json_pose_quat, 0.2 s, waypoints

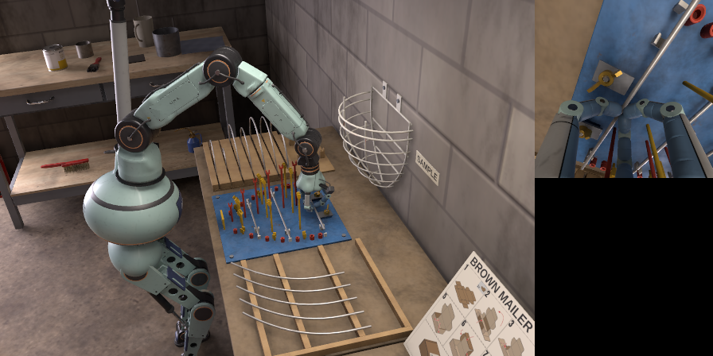R 495 -215 832, 3 2 -100, -100 4 -3, 2, tips 0 -12 133, 6 4 132, -6 5 132. Base. Camera 112 -1635 1871, 14 84 -53, 98 -21 -7
{"arm": {"position": [0.495, -0.215, 0.832], "rotation": [0.019, -0.692, 0.722, -0.004], "gripper": 0.002, "thumb": [0.000, -0.012, 0.133], "index": [0.006, 0.004, 0.132], "middle": [-0.006, 0.005, 0.132]}, "base": [0.000, 0.000, 0.000]}

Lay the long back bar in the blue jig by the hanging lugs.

{"arm": {"position": [0.496, -0.217, 0.826], "rotation": [0.014, -0.698, 0.716, -0.012], "gripper": 0.000, "thumb": [0.000, -0.007, 0.130], "index": [0.003, 0.001, 0.129], "middle": [-0.003, 0.001, 0.130]}}
